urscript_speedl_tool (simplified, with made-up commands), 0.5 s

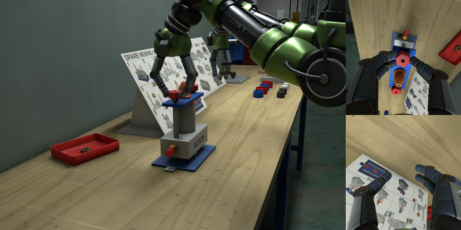R 161 191 1250, 0 100 0, 30 0 -95, 51, tips 0 -35 146, 12 33 147, -12 33 147. L 0 169 840, 2 100 0, -95 2 32, 25, tips 0 22 145, 12 -20 146, -12 -20 146. Base. Camera 365, -1 26 96, 100 3 0

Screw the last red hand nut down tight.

right: speedl(in_tool([0.000, 0.000, 0.000, 0.00, 0.00, 0.00]), a=5)
right: rq_move(151)
right: set_thumb([0.000, 0.000, 0.000])
right: set_index([0.000, 0.000, 0.000])
right: set_middle([0.000, 0.000, 0.000])
left: speedl(in_tool([0.000, 0.000, 0.001, 0.00, 0.00, 0.00]), a=5)
left: rq_move(110)
left: set_thumb([0.000, 0.057, 0.001])
left: set_index([0.000, -0.057, 0.001])
left: set_middle([0.000, -0.057, 0.002])
set_base([0.000, 0.000, 0.000])
